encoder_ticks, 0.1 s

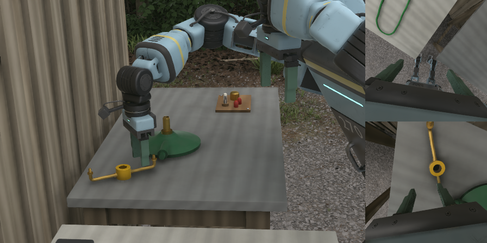R joints -40 142 56 83 109 -72 29, 586 -283 66, 0 0 -100, 14 -99 0, 54. L joints 153 24 -80 107 126 -101 89, 358 65 324, 0 0 -100, 0 -100 0, 110. Torso joints 367. Base. Camera 854 1163 693, -24 -91 -34, -96 27 -4
1597,3660,2687,2995,3293,1224,2377,54,3789,2325,1133,3271,3486,896,3066,110,367,0,0,2048

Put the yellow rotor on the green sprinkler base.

1599,3659,2686,2999,3292,1225,2379,54,3790,2326,1134,3273,3487,896,3067,110,367,0,0,2048
